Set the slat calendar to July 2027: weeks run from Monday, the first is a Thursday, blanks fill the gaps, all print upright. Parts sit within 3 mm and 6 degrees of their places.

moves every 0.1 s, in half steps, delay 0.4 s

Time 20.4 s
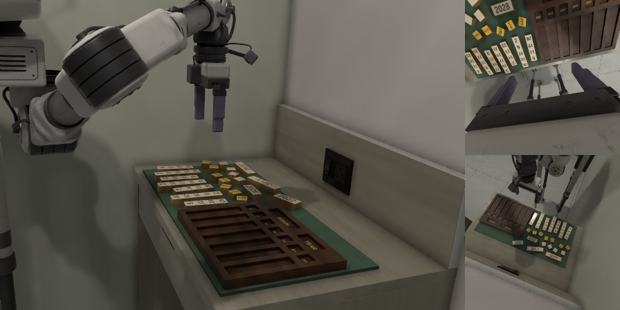C516 R489553490500600501536501407110e457516409

hold
R498502508
R496504518500498500500
R491510541500496500500
R488514565500494500500
R482520590500492500500e568496562
R480526610500490500500e588508583
R477528620500490500500e598520602
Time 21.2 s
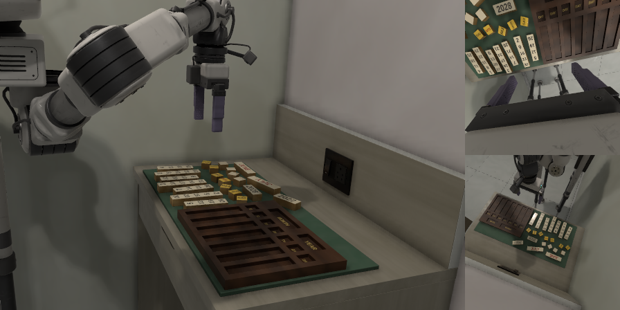C516 R488553492500600501536501407110e458516410

R477528624500490500500e586510611
R477524614500490498500e572512608
R480520598500490498500e558520597
R484516572e539516574
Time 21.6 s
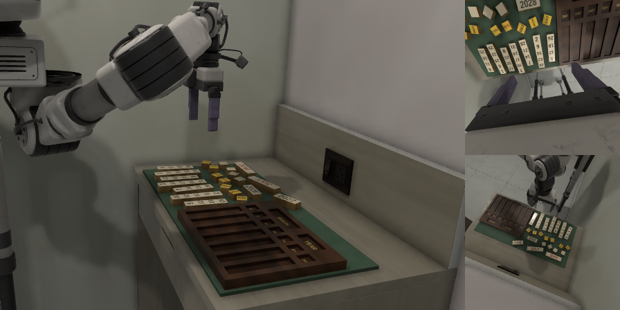C516 R485558512500600500542500409110e471515422

R490512547502496500500
R495504523
R500502508
R502500502
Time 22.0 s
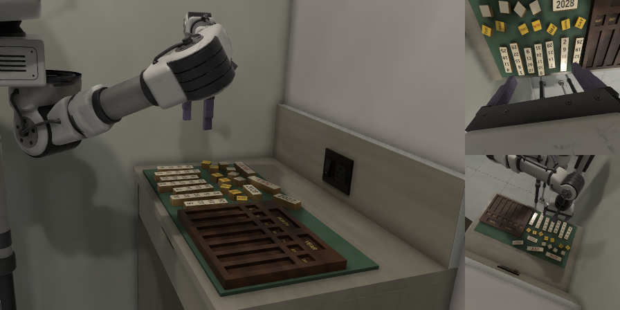C516 R481562533500600499548499412110e487518445

R500500500
R500500500500500500460
R497508503500500500460
R492522510500502500460
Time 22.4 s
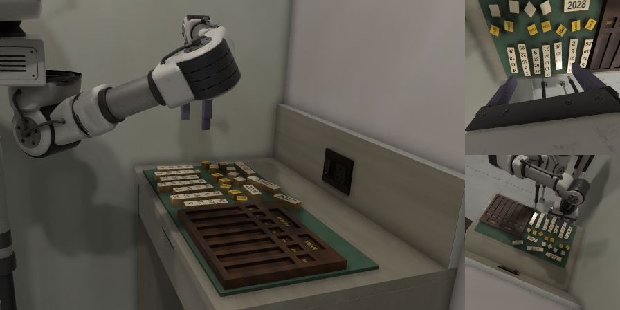C516 R479564539500600500549500413110e490519451

R480546524500508500500
R469574540500512500500
R461592549500514500460e532548558
R458598550502516500460e533560565
R464582543502514500465e521538554
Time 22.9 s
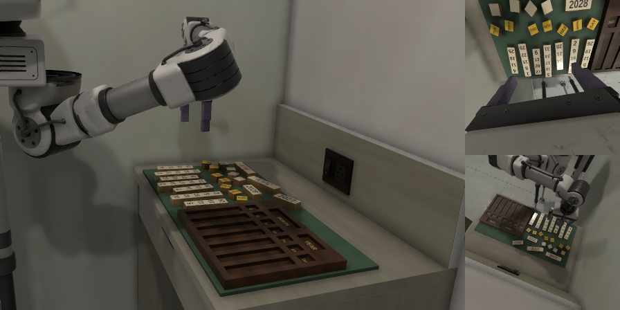C516 R479566540500600500549500413110e491519452

R475554529502510500500
R486526515
R495510505
R500502500
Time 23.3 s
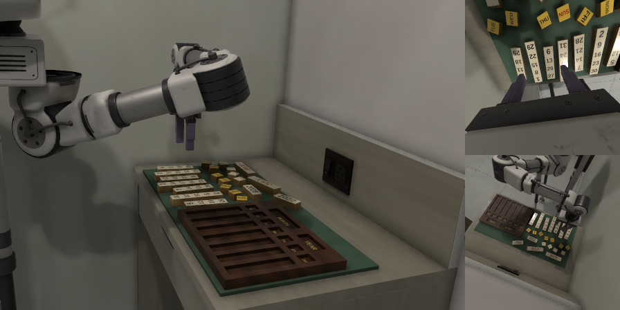C516 R471584550500600500540500408070e496527464

hold
hold
hold
R500506500
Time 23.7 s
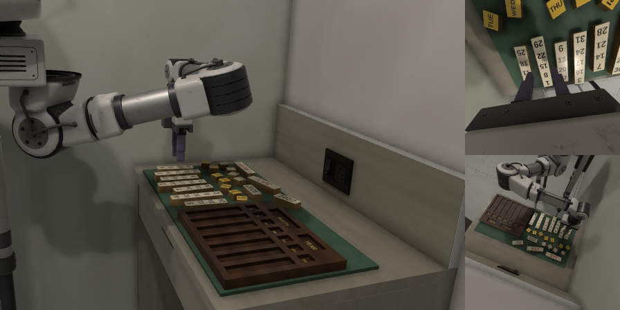C516 R467591554499600500536501407035e497530469

R500514498
R498524498
R500530498
R500532500
R500532500
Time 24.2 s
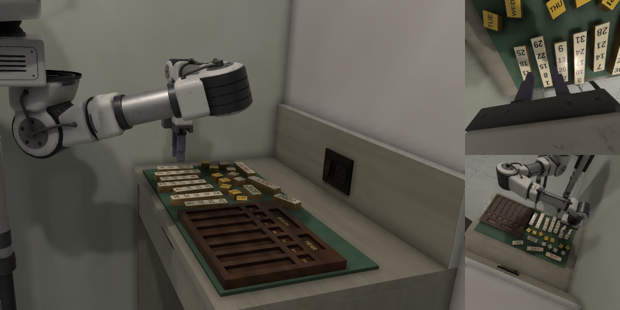C516 R468592554499600501536501407035e497530469

R498530500
R498526500
R500516500
R500508500500500500481
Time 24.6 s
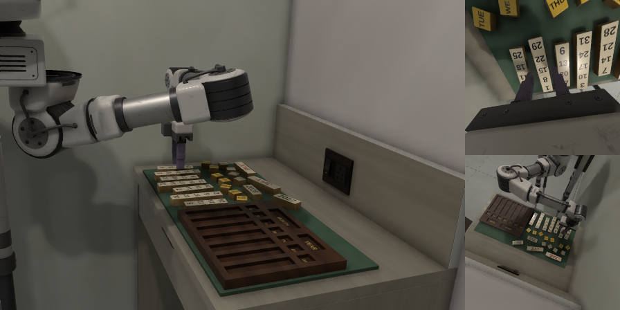C516 R468597553499600500536501407035e498533469

hold
hold
hold
hold
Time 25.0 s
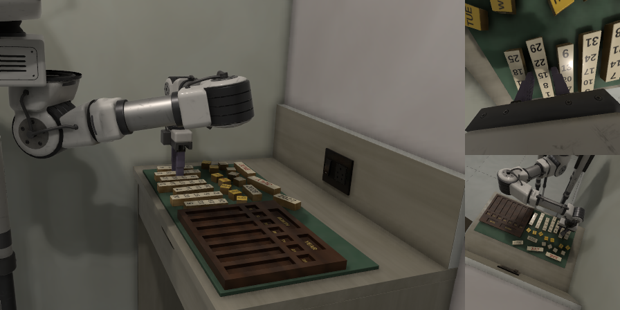C516 R467603553499600501536501407035e499536469

hold
R502496500500500500491
R502484500
R500472498500498500500e495480495
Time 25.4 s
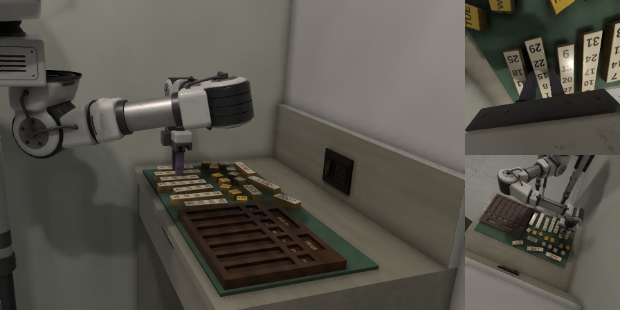C516 R467603553499600501536501407024e499536469

R503464488500492500500
R509460477500480500500
R517464459500460500500
R526470440500442500500
R532478419498424502500
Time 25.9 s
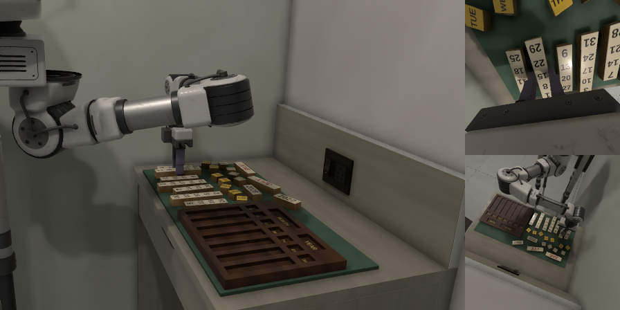C516 R468601553499600501536501407024e498534469

R539484406498410502500e478530397
R541490400500402500500e467534390
R541496398500402500500
R541500398498402500500
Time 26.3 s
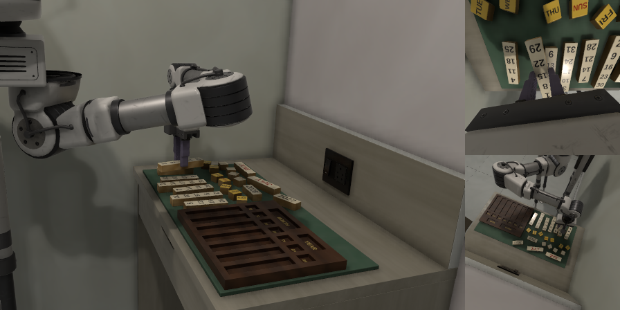C516 R471593545499600501560501420024e497534458

R543500401498402500500
R542500403498402500500e444538412
R542502403498404500500e432504411
R540500402500404500500e426506416
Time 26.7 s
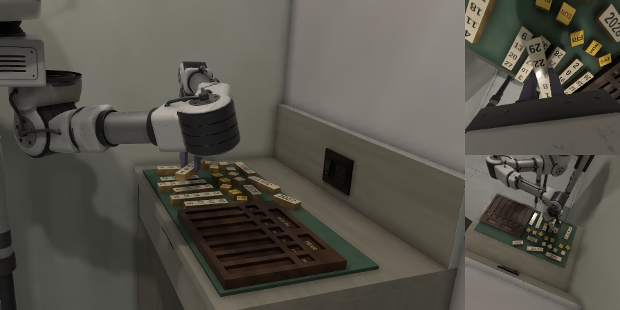C516 R478590527499600501594501466024e491542436

R541500400500404500500e430528429
R540500402500404500500e428514437
R540500404500404500500e429504443
R540502404500404498500e429500451
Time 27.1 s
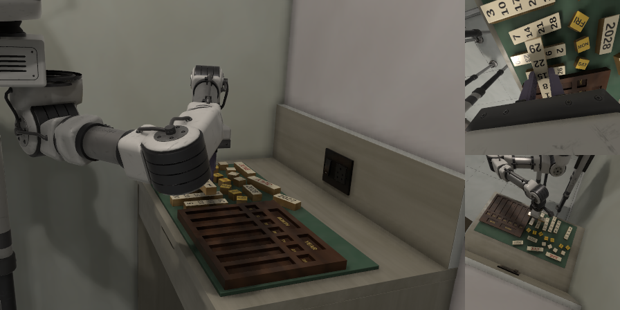C516 R488590504499600500590501543024e478550417

R540504404500406498500e431494458
R536508414500414500500e434472463
R531508425500424500500e444448475
R525514444500442498500e455458482
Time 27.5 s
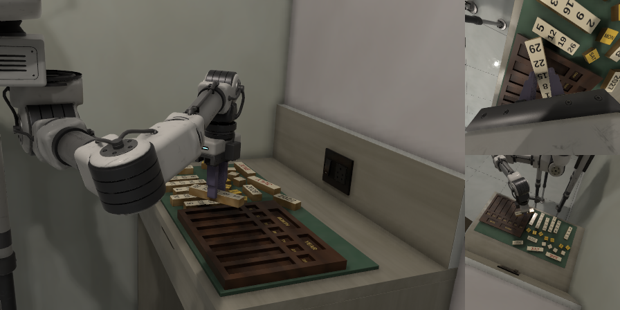C516 R496590483499600501542500591024e463553403

R516514463500462498500
R508510481500480500500
hold
R500502500
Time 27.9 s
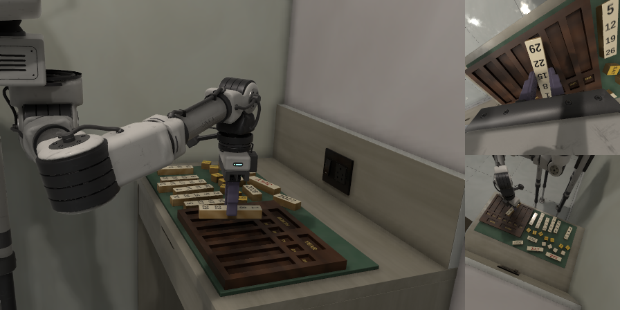C516 R503592467499600501488499599024e449548395

hold
hold
hold
hold
